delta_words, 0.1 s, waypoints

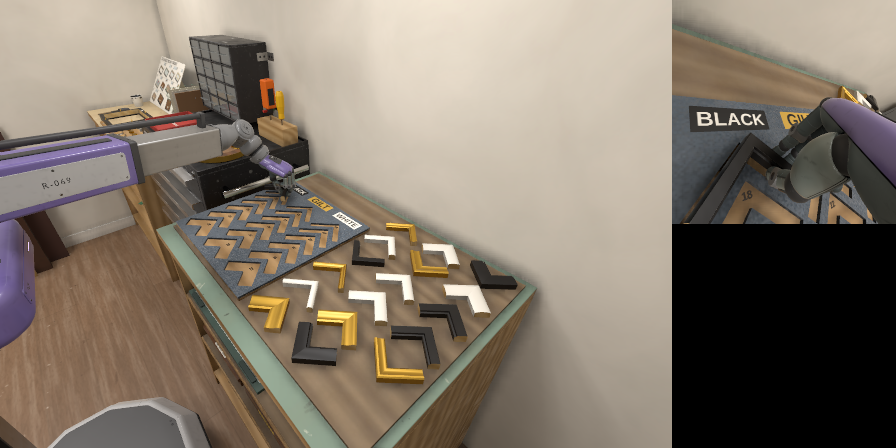R -168 537 977, 3 100 -2, 100 -3 -5, 9, tips 16 35 123, 22 59 122, 3 59 125, -9 31 78, -18 32 70. Base. Camera 590, 0 57 82, 100 -1 0

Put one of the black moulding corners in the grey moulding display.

R down 14 tipnear 1 close 9t501519493i499490497m501493497r500500499l500500500 B500501500
